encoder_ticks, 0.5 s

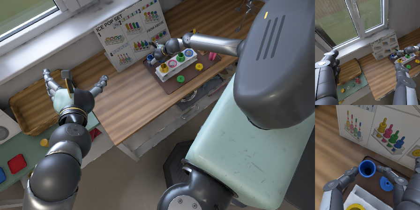R joints 8 37 -20 83 -27 -32 134, 614 -332 868, 62 11 -77, 21 -98 3, 37, tips 0 -29 145, 23 102 129, 0 26 147, -23 102 130. L joints 78 66 -41 144 -67 -12 -160, 498 121 1407, 70 -56 -45, -70 -65 -28, 126, tips 0 76 145, 23 -74 147, 0 -74 147, -23 -74 147. Torso joints 917. Base. Camera 130 212 1902, 25 -28 -93, -83 -56 -6
2136,2468,1822,2995,1737,1687,3572,37,0,-29,145,23,102,129,0,26,147,-23,102,130,2940,2796,1576,3689,1289,1910,225,126,0,76,145,23,-74,147,0,-74,147,-23,-74,147,917,0,0,2048

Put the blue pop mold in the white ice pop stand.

2112,2501,1860,3052,1687,1675,3611,18,0,-18,142,23,97,133,0,9,141,-23,98,133,2941,2796,1576,3690,1288,1910,227,126,0,76,145,23,-74,147,0,-74,147,-23,-74,147,917,0,0,2048
